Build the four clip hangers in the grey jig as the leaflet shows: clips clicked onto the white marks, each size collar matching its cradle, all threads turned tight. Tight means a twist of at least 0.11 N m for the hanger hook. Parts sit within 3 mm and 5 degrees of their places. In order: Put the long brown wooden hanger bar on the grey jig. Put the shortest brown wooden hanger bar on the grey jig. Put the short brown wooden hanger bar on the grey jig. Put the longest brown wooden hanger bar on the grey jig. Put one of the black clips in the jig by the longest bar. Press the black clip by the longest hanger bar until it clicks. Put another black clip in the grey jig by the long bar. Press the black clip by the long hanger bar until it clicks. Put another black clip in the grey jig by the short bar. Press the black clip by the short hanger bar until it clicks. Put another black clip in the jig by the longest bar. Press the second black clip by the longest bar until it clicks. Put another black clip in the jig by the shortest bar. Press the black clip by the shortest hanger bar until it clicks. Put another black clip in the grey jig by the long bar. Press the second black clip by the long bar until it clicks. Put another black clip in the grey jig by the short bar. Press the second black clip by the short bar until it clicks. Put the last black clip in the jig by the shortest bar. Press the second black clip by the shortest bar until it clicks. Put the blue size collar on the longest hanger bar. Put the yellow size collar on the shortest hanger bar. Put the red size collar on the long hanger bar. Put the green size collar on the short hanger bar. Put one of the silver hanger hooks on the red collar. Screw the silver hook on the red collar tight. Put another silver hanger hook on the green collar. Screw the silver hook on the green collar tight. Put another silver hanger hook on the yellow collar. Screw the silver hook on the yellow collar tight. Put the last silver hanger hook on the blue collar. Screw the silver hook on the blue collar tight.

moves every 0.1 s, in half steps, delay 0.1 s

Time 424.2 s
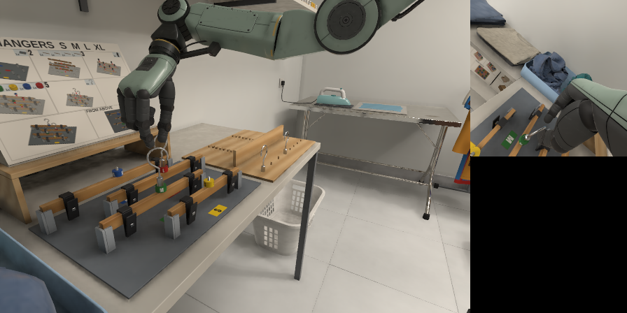C521 R461541381499600500461500408007t520538649i521574650m508553589r487548580e549485381

R501518498500488500500
R502514501500518500500
R502510501500540500500
R502504501500552500500
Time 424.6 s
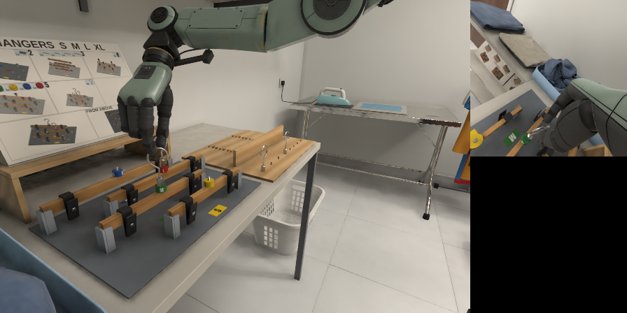C521 R461545381500600500471500404007t520538649i521574650m508553589r487548580e545481382

R503502499500558500500
R500502500500566500500
R500502500500572500500
R501502498500574500500t500501499
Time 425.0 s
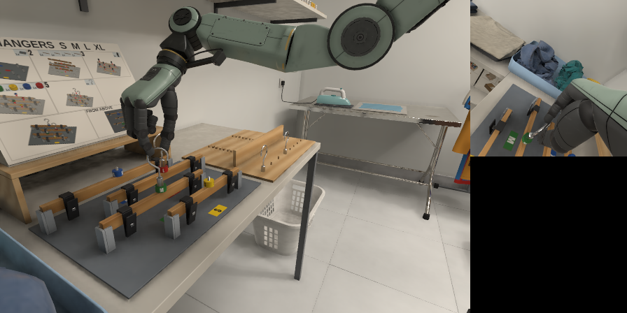C521 R461545381500600500433500426007t520537649i521575650m508553589r487548580e558495377

R501502498500574500500
R500502500502572501500t500501499
R500500500502568501500
R500500500502566501500
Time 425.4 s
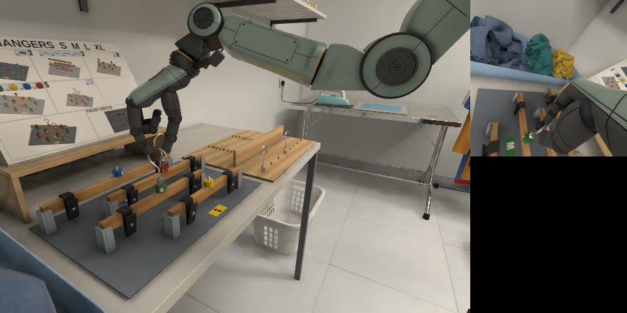C521 R462545381501600499404500473007t519538648i521575650m508553589r487548580e569505369

R500502500502566501500i499499499
R500502500502566501500t500501500
R500502500502564501500
R500502500503564499500
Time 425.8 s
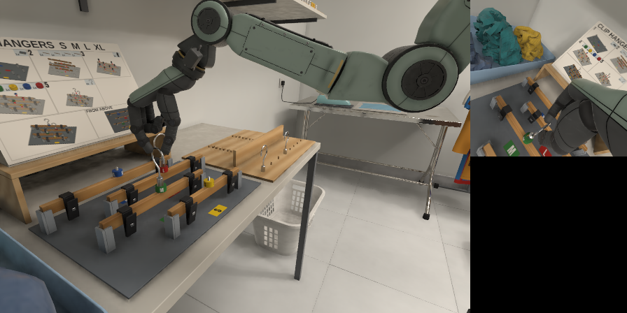C521 R462545381500600499403500523007t519538648i521574650m508553589r487548580e574509362

R500500500503566499500
R500500500501568498500
R500502500501570498500
R500502500503564499500t501501500
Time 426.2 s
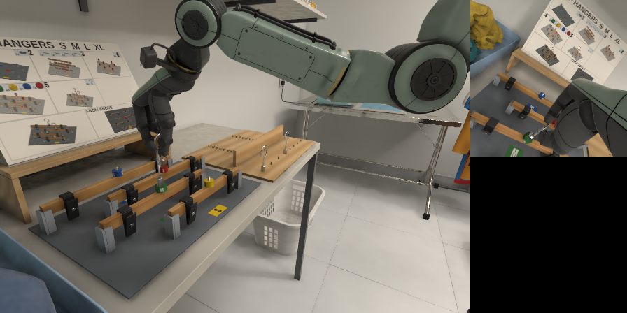C521 R462545381500600499426501567007t519538648i521574650m508553589r487548580e571507357

R500502500503550499500i499500500
R500502500501542498500
R500502500501542498500t502502500
R500502500501542498500
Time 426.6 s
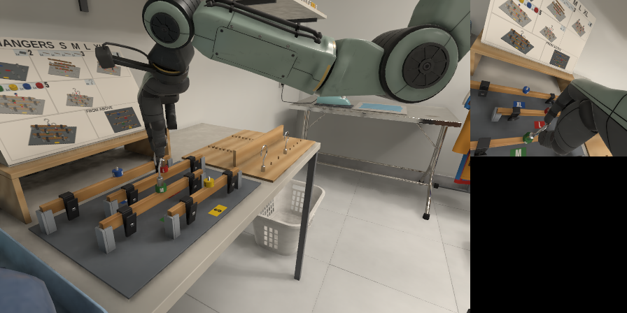C521 R462545381499600499460500591007t518537649i521574650m508553589r487548580e563503354

R500502500501542498500i499500501
R500502500501542498500t503502500
R500504500501540498500t503503500
R500504500501540498500t504503500
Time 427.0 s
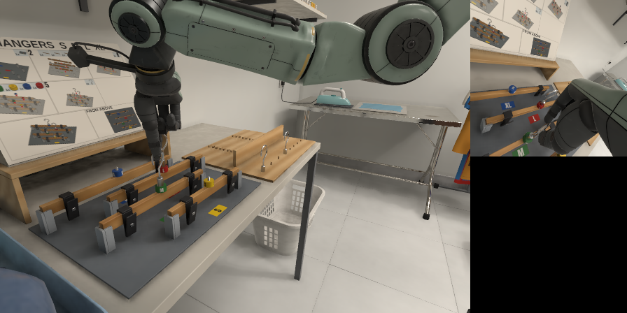C521 R462545381499600500491500600008t518537649i521575651m508553589r487548580e555496352

R500504500501540498500
R500506500500528500500t505504499i500499499
R502506501498512499500t506504499
hold
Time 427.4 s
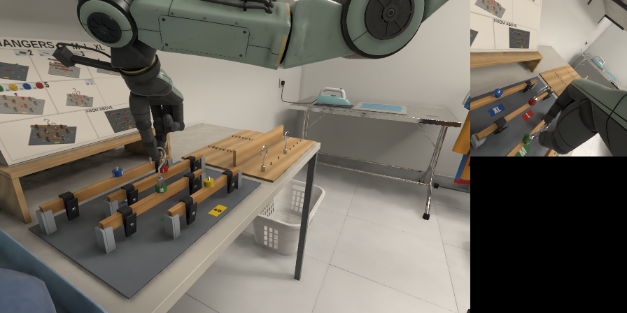C521 R461545381499600500518500598008t517537649i521575651m508553589r487548580e547488351

R502504501t507504499
R500500500500500500500
Rt507505500
Rt507505500
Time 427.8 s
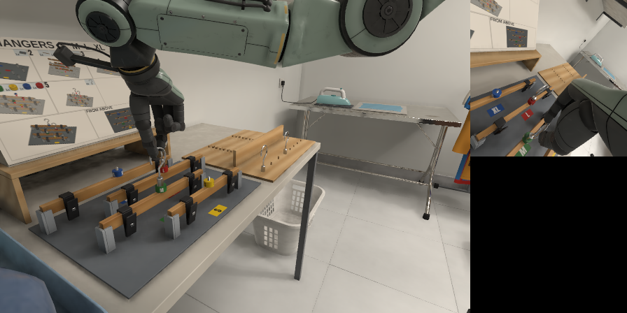C521 R462545381499600500519500598008t518537649i521575650m508553589r487548580e547488352

hold
Rt508505499i499498499
R500500500500500500500
hold
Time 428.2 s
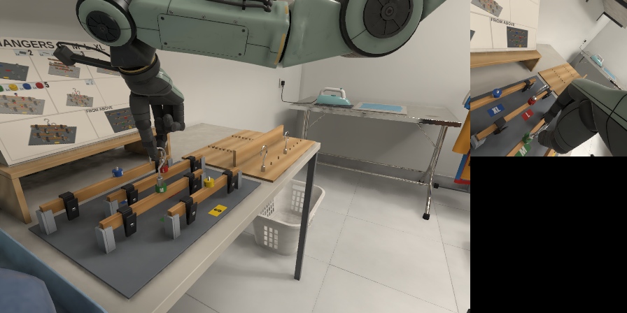C521 R462545381499600500518500598008t519537649i521575650m508553589r487548580e547488352

Rt507505499i499497500
hold
R500502500500498500500t507502499i499499500
R499504502501484498500t507499499i499502499
R501506503501468498500i499503499
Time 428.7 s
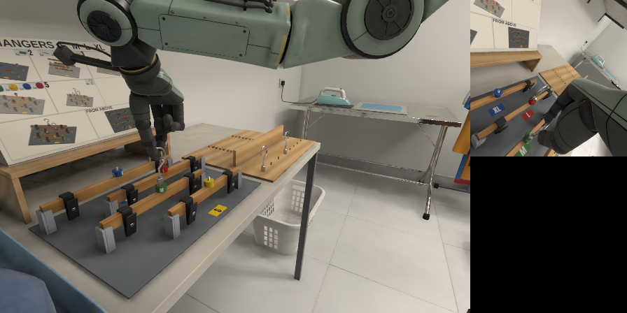C521 R462545381499600500515500599008t520537649i521576651m508553589r487548580e547489351

R502506501500456500500t506498499i499503499
R500504500499450502500t503498499i499503499
R500500500499446502500t500498500
R500498500500452500500t495498501i499501501
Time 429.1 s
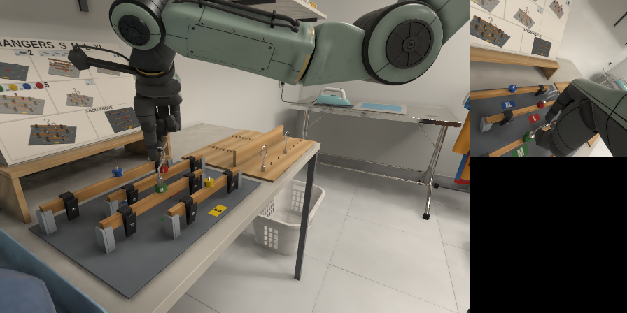C521 R462546381500600500481500598012t526535647i520579649m508553589r487548580e556497352

R500500500500474500500t494499501i500500501
R500500500499492502500
Rt498500500
hold
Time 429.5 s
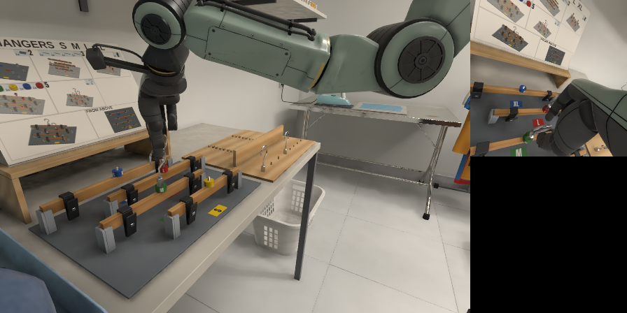C521 R462546381500600500464500593014t520533648i520580650m508552589r487548580e562502353

R499488502500496500500
R501458503500486500500
R509432511500478500500
R537426537499482502500
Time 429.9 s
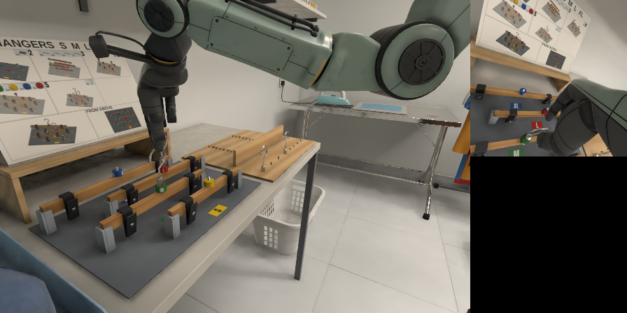C521 R462540382500600500457500590014t520533648i520580650m508552589r487548580e563502354

R564440562496488505500
R584468579488490511500
R593490590485490514500
R593500590484488516500
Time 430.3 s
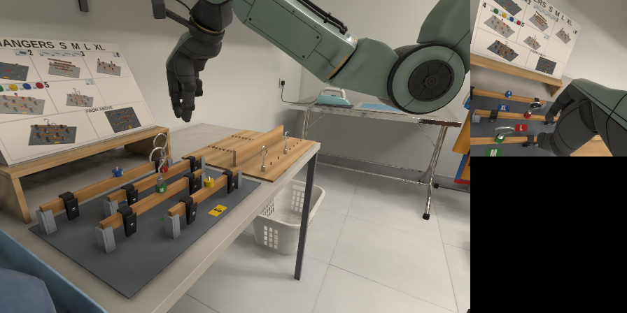C521 R476529395493600494448502586014t520533648i520580650m508552589r487548580e573508360

R590502585486488517500
R584502579486490517500
R579502576487492515500
R575502574489492515500
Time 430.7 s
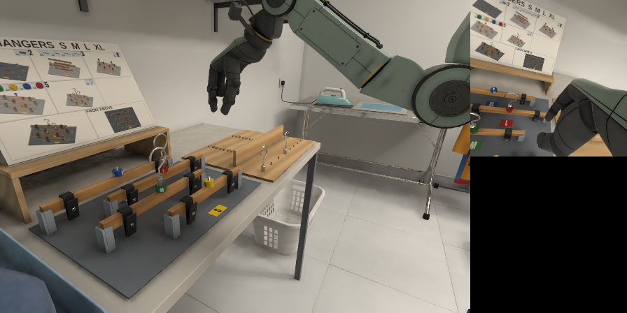C521 R495529413482597482441503580014t520533648i520580650m508552589r487548580e592515366

R574502572489492515500
R574502570489492513500
R574508572491492514500
R574516572491492516500
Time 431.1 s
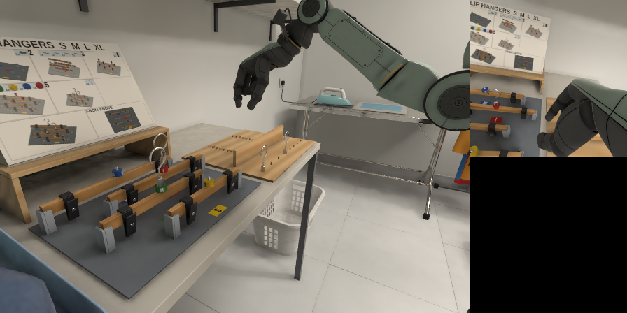C521 R509529427473593474436503576014t520533648i520580650m508552589r487548580e603518370

R570532569491492514500
R564564562493494510500
R553594551496496507500
R537612535499500504500
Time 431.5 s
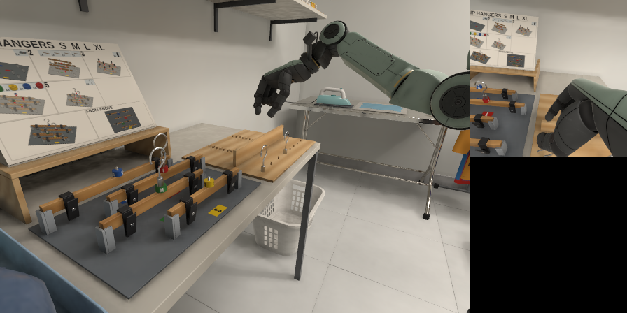C521 R526540443465587466430500572014t520533648i520580650m508552589r487548580e610518372

R523612520
R513594511
R506564506
R501532503
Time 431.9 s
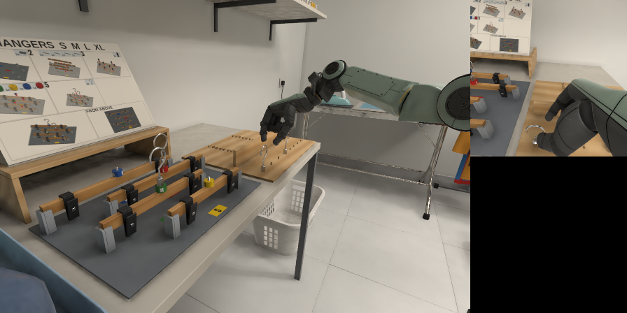C521 R531561447464586465430500572014t520533648i520580650m508552589r487548580e613519371

hold
hold
hold
hold
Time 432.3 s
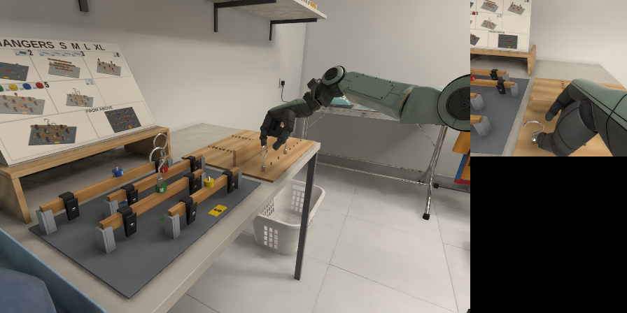C521 R531564447464587466431500572014t520533648i520580650m508552589r487548580e613519371

R494520494
R487540488498500499500
R487546488
R488540490
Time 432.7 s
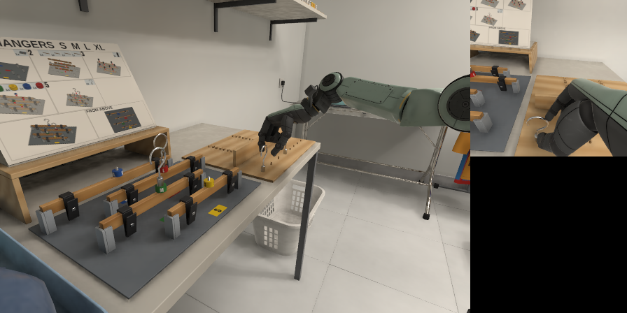C521 R529569445464586465431501572014t520533648i520580650m508552589r487548580e613519370

R490538491
R492536491
R492536491
R492532491
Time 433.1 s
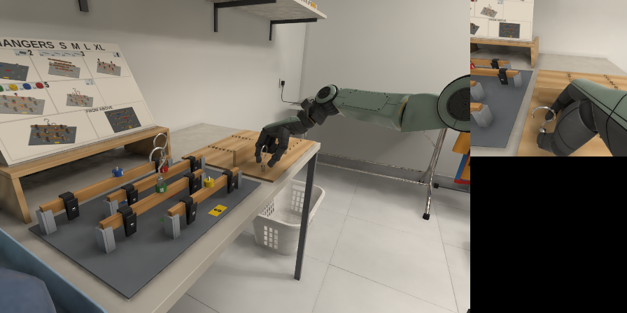C521 R527577444464586465431501572014t520533648i520580650m508552589r487548580e612519370

R495520494
hold
hold
Rt500501500i500498500
Rt499504500i500495500
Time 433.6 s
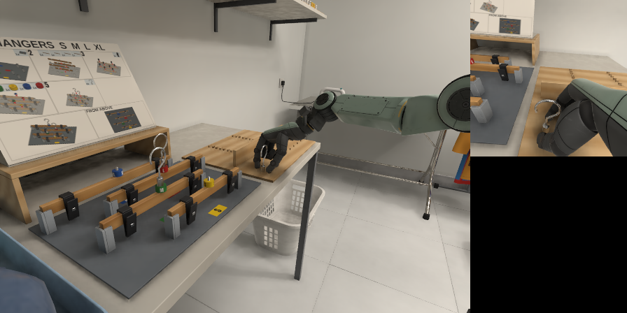C521 R526581443464586465431500572014t520534648i520580650m508552589r487548580e612519370

hold
Rt500504500i501495500
Rt500504500i501495500
Rt500504500i501495500
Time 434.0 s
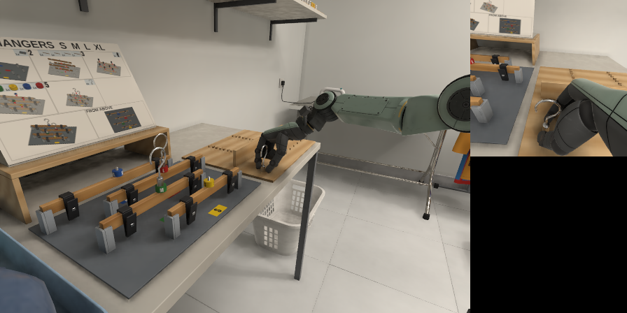C521 R526581443464586465431500572008t520537649i521574650m508552589r487548580e612519370

Rt499505500i500495500
Rt500505500i500499500
Rt500505500
Rt499507499
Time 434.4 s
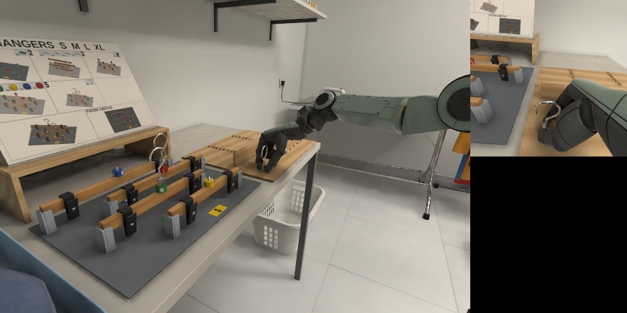C521 R526581443464586465431500572003t520540649i521571651m508552589r487548580e612519370

Rt500505499i501494499
Rt500508497i502489497m500500497r500500497
Rt500512496i502484495m500500496r500500496
Rt500511496i501488496
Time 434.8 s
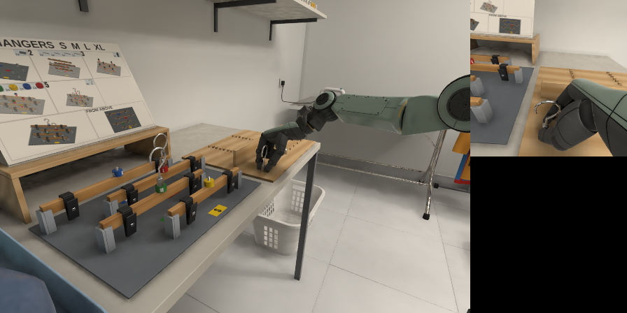C521 R526581443464586465431500572001t520541649i522570651m508553587r487548578e612519370

R500498500t500507498i501493498m500500496r500500497
R500486500t500506498i501494498m500500496r500500497
R499468502503502499500m500500496r500500497
R499450502m500500496r500501497
